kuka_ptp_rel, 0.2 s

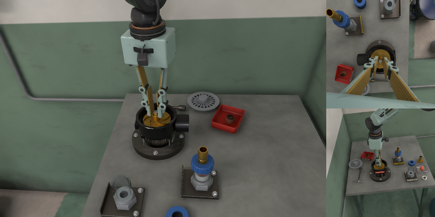R joints -36 63 66 0 51 139, 830 590 937, 0 0 -100, -97 22 0, 21. Torso joints 257. Camera 941 -37 1426, -11 78 -61, 99 9 -6

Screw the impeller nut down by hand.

PTP_REL {A1 -0.01, A2 -0.01, A3 0.02, A4 -0.03, A5 -0.03, A6 -17.40}
